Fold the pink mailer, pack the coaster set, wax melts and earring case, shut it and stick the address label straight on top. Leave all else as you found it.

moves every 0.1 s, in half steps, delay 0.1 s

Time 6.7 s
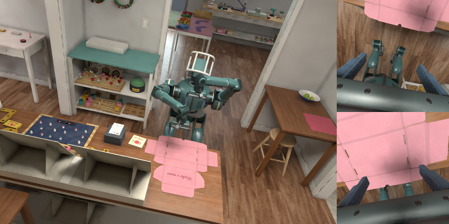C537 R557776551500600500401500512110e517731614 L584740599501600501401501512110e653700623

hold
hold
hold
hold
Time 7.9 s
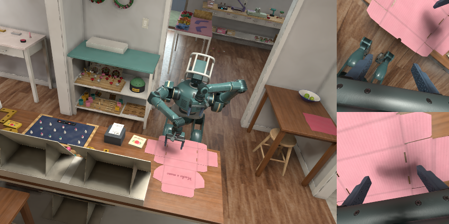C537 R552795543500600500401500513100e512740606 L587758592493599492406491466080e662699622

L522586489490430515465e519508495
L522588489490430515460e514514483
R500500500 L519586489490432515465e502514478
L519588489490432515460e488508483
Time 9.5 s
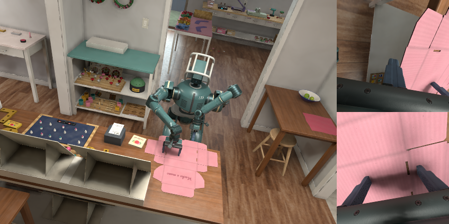C537 R551809543499600499401499513100e510746605 L596811583495589455489454412000e650707610

L497476485e520500503
L496456486
L493448479
R502526501 L491448470
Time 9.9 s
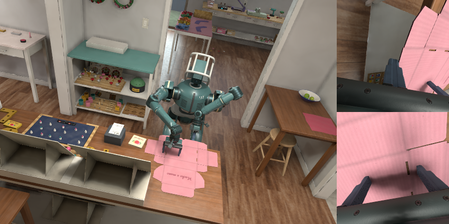C537 R551809543499600499401499513100e510746605 L596808581495588454490453412000e653708609

L486448453497500500500
L483454438
L481470428
L484486428
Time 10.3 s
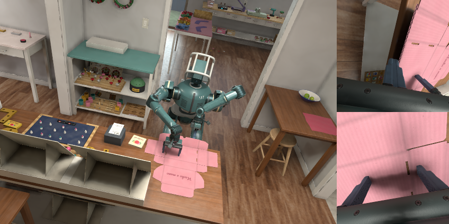C537 R551809542499600499401499513100e510746605 L595797574495588454490453412000e657707611

L487504430496500502500
L488518432492502504500e495534468
L489530443493502502500e495538465
L492536455
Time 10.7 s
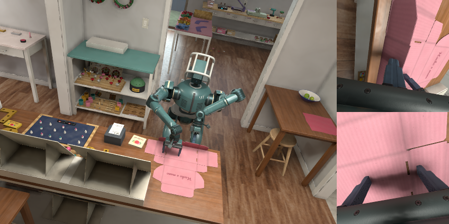C537 R551809542499600499401499513100e510746605 L592797560495587451490451413000e657712606

L494528472
Le504522485
L498494499e518516491
L500468513e523496506
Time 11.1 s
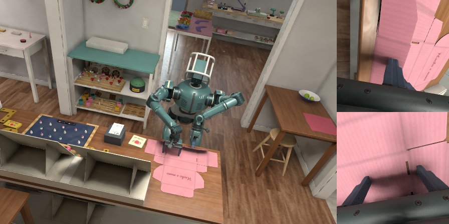C537 R551809542499600499401499513100e510747605 L592800555494586450490449414000e657716602

L502448535503500500500
L508440550510502498500
L518444535519516492500
L530452504526532487500
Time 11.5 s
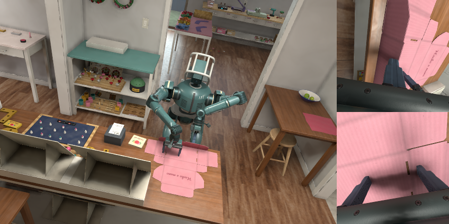C537 R551809542499600499401499513100e510746605 L593791562495588453489452413000e662713605

L542472464528552481500
L550492435526568477500
L555504419524576476500
L556506414522578476500
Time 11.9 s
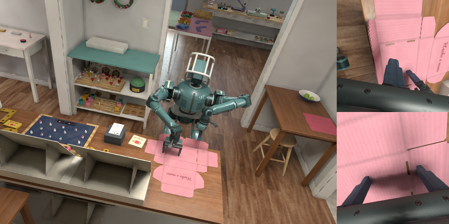C537 R551809542499600499401499513100e510746605 L601784557493596473454473416000e672720603

L552512413519578479500
L549522411515580481500
L544534407511582486500
L538542408508580491500
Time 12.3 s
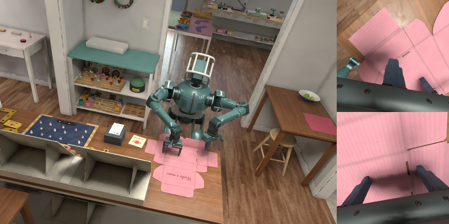C537 R551809542499600499401499513100e510746605 L612786540497600492412494453000e668732595

L532542418505570494500
L526536429504560495500
L523530436502552494500
L514520457501534496500
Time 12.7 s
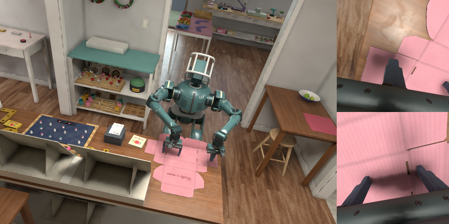C537 R551809542499600499401499513100e510746605 L620794523499600499400499503000e657744588

hold
L499502494498504499500
hold
hold
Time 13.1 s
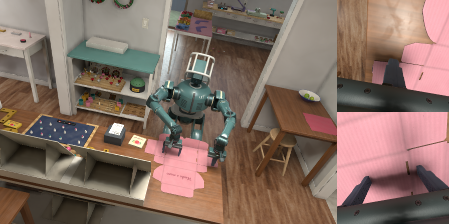C537 R551809542499600499401499513100e510746605 L622796518500600500402500519000e650748587

hold
hold
L498502496
hold
hold
